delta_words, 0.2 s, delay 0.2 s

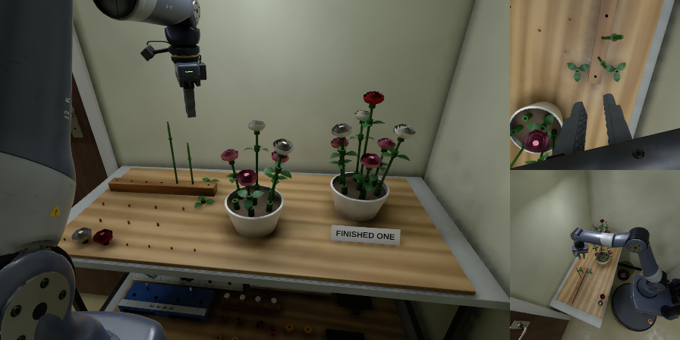R -173 203 705, -6 100 4, -32 -6 95, 22. Base. Camera 477, -2 48 88, 100 4 0

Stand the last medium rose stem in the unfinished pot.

R left 26 down 60 away 21 tipnear 2 ccw 4 tipright 3 B500500500
